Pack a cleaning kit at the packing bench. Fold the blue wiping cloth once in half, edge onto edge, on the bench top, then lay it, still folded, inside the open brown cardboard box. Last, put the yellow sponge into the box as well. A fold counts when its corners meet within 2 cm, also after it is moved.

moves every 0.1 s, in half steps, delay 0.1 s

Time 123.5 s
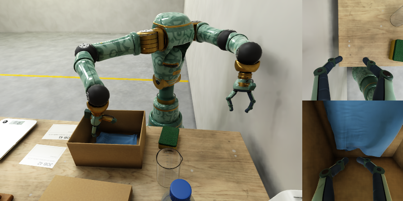C534 R448610364474596508494507400013t500488597i500512596e435555418 L569583361494593465401500517035t500523596i500477596e581549439

R499498504500506502500t500505500i500496501
R499500506497514503500
R498500508497524505500t500505500i500495500
R498500510496534507500t500505500i500494500
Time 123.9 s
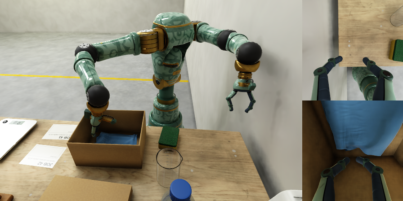C534 R447610364473596509487506401007t500492597i500509597e435555418 L569583360494593465401500517035t500523596i500477596e581549439

R496502509496540509500t500505500i500494500
R496502509496542511500t500505500i500494500
R496504509496542511500t500505498i500493497
R494506511495542513500t500511494i500484491
